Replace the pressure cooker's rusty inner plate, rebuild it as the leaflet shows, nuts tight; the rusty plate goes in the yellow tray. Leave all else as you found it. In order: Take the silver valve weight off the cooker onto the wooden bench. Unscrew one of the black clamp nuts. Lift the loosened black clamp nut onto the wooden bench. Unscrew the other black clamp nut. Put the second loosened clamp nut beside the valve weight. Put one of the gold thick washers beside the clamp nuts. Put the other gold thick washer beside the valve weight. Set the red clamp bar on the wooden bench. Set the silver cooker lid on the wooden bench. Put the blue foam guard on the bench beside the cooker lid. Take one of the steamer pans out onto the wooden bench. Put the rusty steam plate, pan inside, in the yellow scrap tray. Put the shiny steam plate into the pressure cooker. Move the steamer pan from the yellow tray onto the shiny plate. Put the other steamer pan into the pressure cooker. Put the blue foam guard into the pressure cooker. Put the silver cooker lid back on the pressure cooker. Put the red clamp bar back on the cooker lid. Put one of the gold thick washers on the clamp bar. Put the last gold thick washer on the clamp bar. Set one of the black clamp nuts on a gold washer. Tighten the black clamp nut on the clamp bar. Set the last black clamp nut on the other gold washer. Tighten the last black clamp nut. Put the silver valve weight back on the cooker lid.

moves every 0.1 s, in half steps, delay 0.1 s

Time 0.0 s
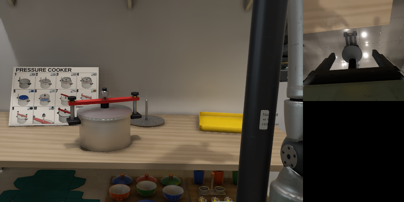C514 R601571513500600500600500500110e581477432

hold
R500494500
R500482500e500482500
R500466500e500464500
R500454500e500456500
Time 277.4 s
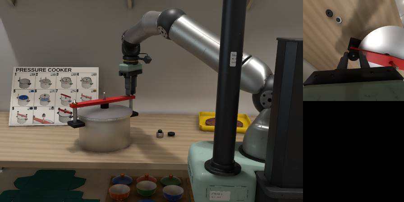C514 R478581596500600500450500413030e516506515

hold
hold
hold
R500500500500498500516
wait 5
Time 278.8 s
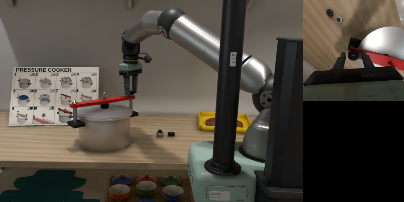C514 R478579596500600500453500412046e517506515

R546470507500440500500
R570502510500422500500
R585530511500414500500
R588550511499414499500
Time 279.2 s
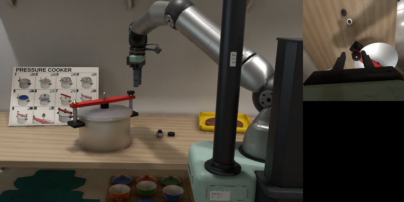C514 R487573597500600500492500400046e523498515

R585560511499420499500
R578568510500426500500
R574574509500430500500
R567580508500434500500
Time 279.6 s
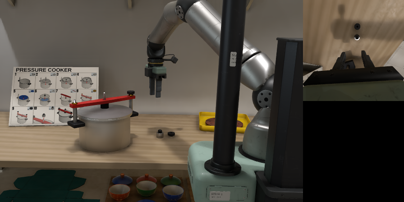C514 R506586599500600500551500414046e532493519

R561586508500438500500e522518535
R551592507500444500500
R540594504500450500500
R526580502500462500500
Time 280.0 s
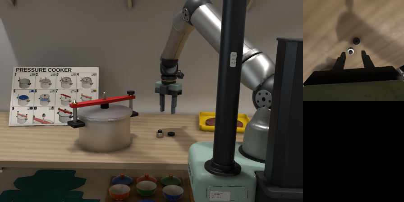C514 R519605601500600500585500447046e537497527

R513560501500474500500
R503532500500488500500
R500510500500496500500
hold
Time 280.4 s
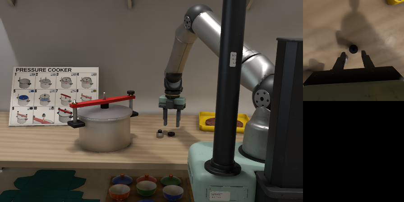C514 R523618601500600499594500466046e539502533

hold
R501522501
R501544499
R501550499
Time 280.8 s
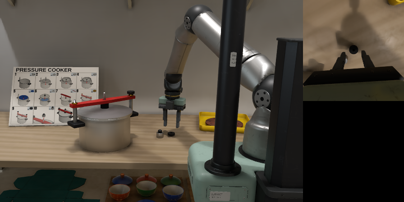C514 R523620601500600500594500467046e539504534

R500540500503500500500
R499522501
R499510499500500500500
R500502500
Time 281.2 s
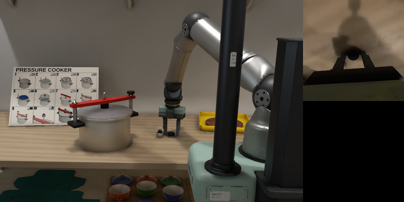C514 R523629601500600501594500467046e538508536

hold
hold
R500500500500500500476
hold
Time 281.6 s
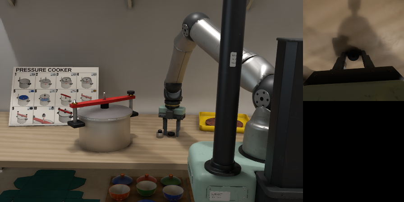C514 R523629601500600500594500467046e538509536

hold
hold
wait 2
R500470500500498500500
R497438497500488500500
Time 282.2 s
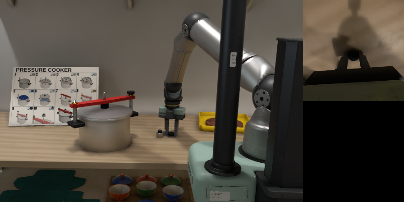C514 R523629601500600500594500467030e538509536

R484418485500456500500
R472414471500426500500
R458416460500412500500
R447422451499410499500
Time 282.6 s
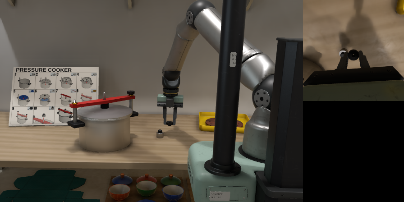C514 R520613598500600501600500498030e541497530

R437430450499410499500
R435436447499410499500
R432440447500410500500e499468466
R426442447500412500500
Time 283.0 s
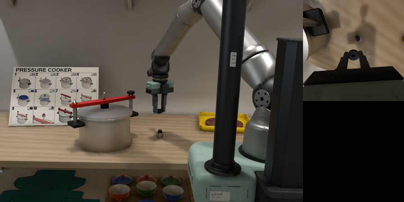C514 R507597587500600500578500562030e544487522

R422446449499410499500
R422450452499410499500
R418454453500408500500
R415454453500408500500
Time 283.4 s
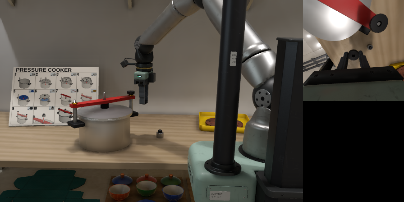C514 R490585576500600500520500598030e543483516

R412456456500408500500
R409462459500406500500
R407466462500404500500
R405468464500402500500
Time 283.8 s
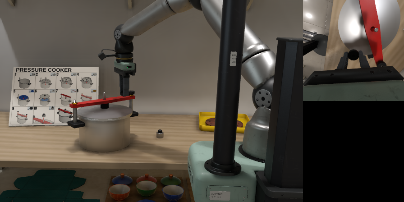C514 R471575566500600501451500587030e539484516

R404472468499400501500
R404478471500400500500
R406488475500400500500
R409496478500400500500
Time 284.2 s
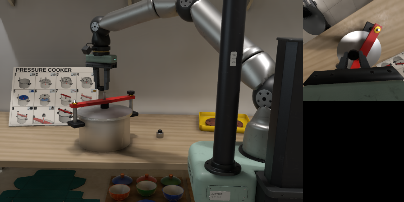C514 R450568559500600500404500529030e529494518

R416510484500400500500
R425524487500402500500
R447538492500416500500
R472544495501438501500
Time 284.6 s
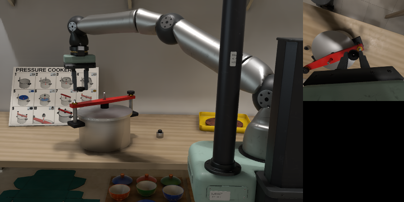C514 R431570554501600500411501455030e513513517

R489528500500466503500
hold
hold
hold
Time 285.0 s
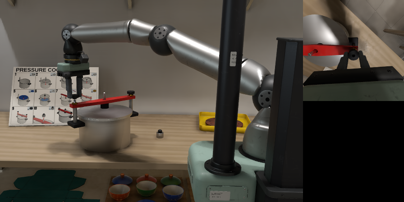C514 R427576554500600500428500430030e510519517

hold
R499504501
R499508501
R497512500
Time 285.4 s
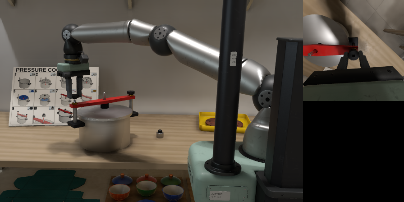C514 R427577554500600500428500431030e510519517

R500512500
R500508500
hold
hold
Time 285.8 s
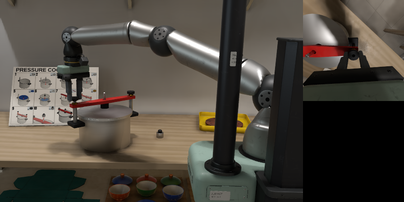C514 R427579554500600500428500431030e510520517

R500500500500548500500
R500500500500598500500
R500500500500616500500
R500500500500616500500
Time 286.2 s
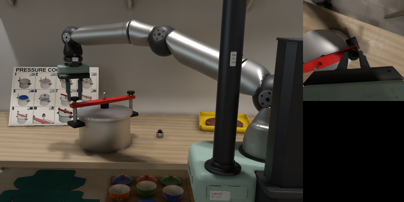C514 R427579554500600500404500472030e510520516

R500500500500616500500
R500500500500616500500
R500500500500616500500
R500498500500616500500
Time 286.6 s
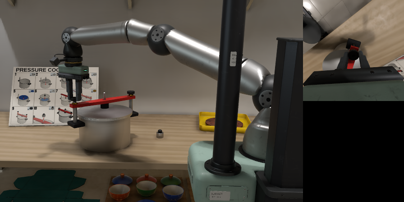C514 R427579554500600500417500556030e509519515

R501498501500618500500
R501498499500616500500
R501498499500618500500
R501498499500618500500
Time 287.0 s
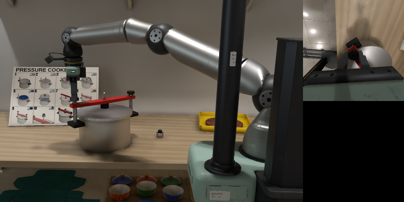C514 R427579554500600500492500600030e508518513

R501498499500616500500
R501498499500616500500
R501498499500616500500
R501498499500618500500
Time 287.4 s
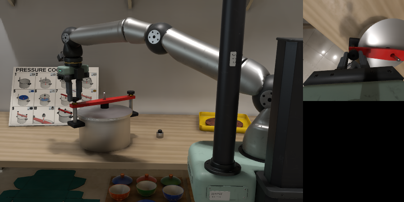C514 R427579554500600500573500569030e507518511

R500498497500618500500
R500498497500616500500
R500498497500616500500
R499498499500616500500
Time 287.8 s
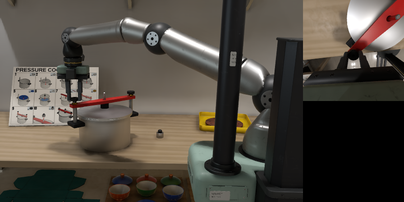C514 R427579554500600500599500486030e506518509

R499498499500616500500
R499498499500616500500
R499498499500618500500
R499496499500610500500
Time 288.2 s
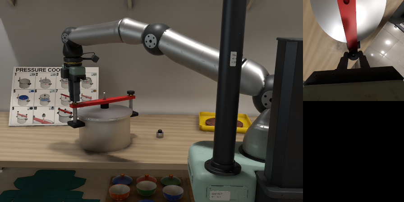C514 R427579554500600500552500414030e505518508

R499496499500568500500
hold
hold
hold
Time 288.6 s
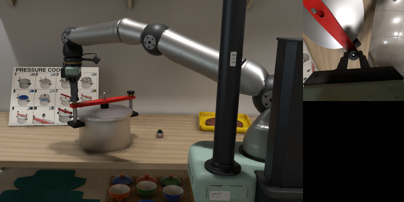C514 R427579554500600500512500401030e504518507

R500500500
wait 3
R500500500500500500510
R500498500
R500498500
hold
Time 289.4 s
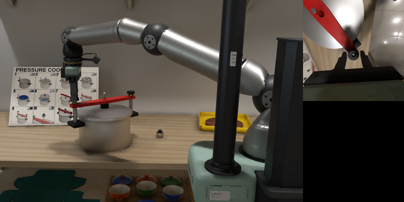C514 R427579554500600500513500401040e504518507

R500500500500482500500
R500500500500436500500
R500500500500398500500
R500500500500386500500
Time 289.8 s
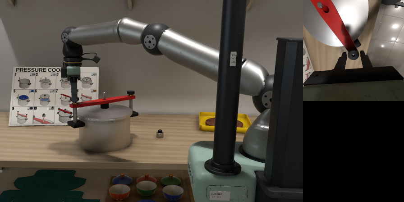C514 R427579554500600500534500406040e505518507

R500500500500384500500
R500500500500384500500
R500500500500384500500
R500500500500382500500
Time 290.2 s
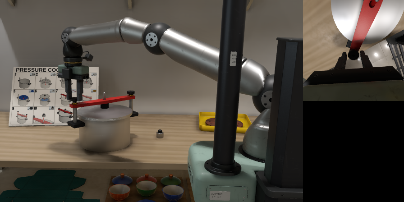C514 R427579554500600500594500466040e506518509

R500500500500382500500
R500500500500382500500
R500500500500384500500
R500500500500384500500
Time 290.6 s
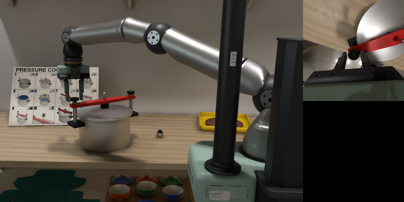C514 R427579554500600500585500553040e507517510

R500500500501384499500
R501500499501384499500
R501500499499382499500
R500500500500382500500
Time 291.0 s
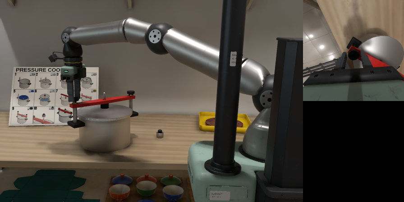C514 R427579554500600500513500599040e508518512

R499500501500384500500
R500498500500384500500
R500502500500384500500
R500500500500384500500
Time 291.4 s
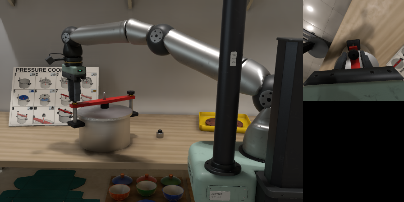C514 R427579554500600500431500572040e508519514

R500500500500382500500
R500500500500382500500
R500500500500384500500
R500500500500384500500
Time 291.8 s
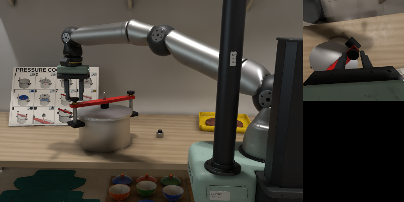C514 R427579554500600500400500491040e509519515

R500500500500400500482
R500500500500448500500
R500500500500486500500
hold
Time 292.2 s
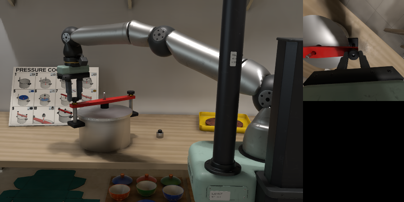C514 R427579554500600500428500431030e510520516

R500500500500518500491
R500500500500564500500
R500500500500602500500
R500500500500616500500
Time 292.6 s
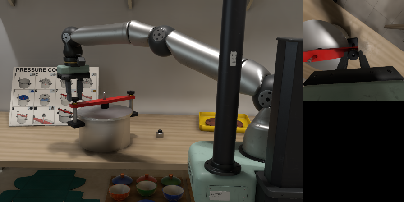C514 R427579554500600500415500448030e509520516

R500500500500618500500
R500500500500616500500
R500500500500616500500
R500500500500616500500
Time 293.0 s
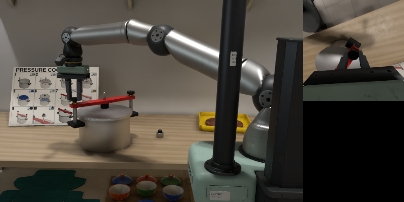C514 R427579554500600500406500533030e509519515

R500500500500618500500
R500500500500618500500
R500500500500616500500
R500500500500616500500
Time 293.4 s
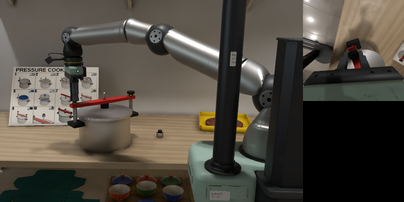C514 R427579554500600500467500594030e508518513

R500500500500616500500
R500500500500618500500
R500500500500618500500
R500500500500616500500
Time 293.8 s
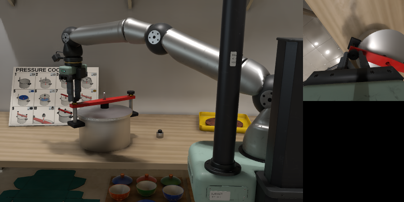C514 R427579554500600500553500585030e507518511

R500500500500616500500
R500500500500618500500
R500500500500616500500
R500500500500616500500
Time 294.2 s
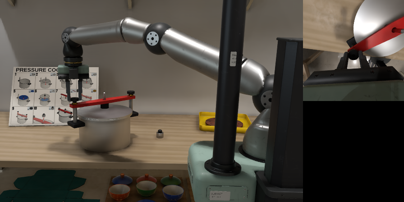C514 R427579554500600500599500512030e506518509

R500500500500618500500
R499500499500618500500
R499500499500616500500
R499500499500616500500
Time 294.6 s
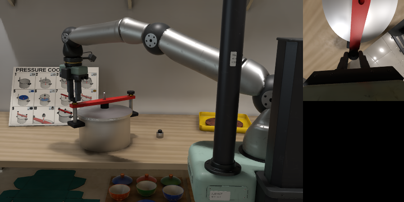C514 R427579554500600500572500431030e505518507

R500500500500598500500
R500500500500554500500
hold
hold
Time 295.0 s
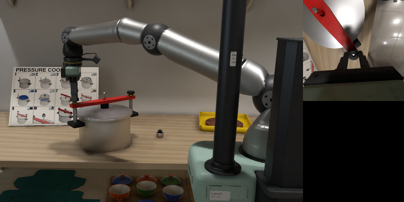C514 R427579554500600500513500401030e504518506

R499500499500500500510
hold
hold
hold
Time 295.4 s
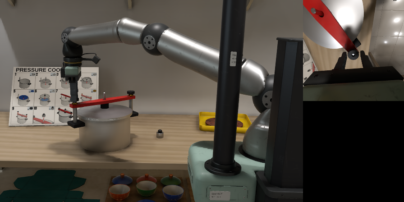C514 R427579554500600500512500401040e504518506

R501500501500496500500
R501500501500460500500
R501500501500414500500
R500500500500388500500
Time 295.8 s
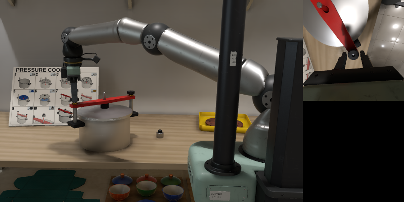C514 R427579554500600500534500406040e504518506

R499500499500384500500
R500500500500384500500
R501500501500384500500
R500500500500382500500
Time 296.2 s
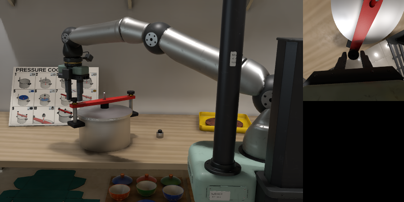C514 R427579554500600500594500466040e505517508

R499500499500382500500
R500500500500384500500
R500500500500384500500
R500500500501384499500
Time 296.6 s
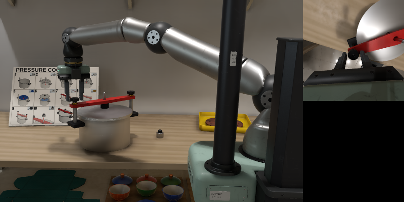C514 R427579554500600500585500552040e507517510

R500500500501382499500
R500500500499382499500
R500500500499384499500
R500502500500384500500
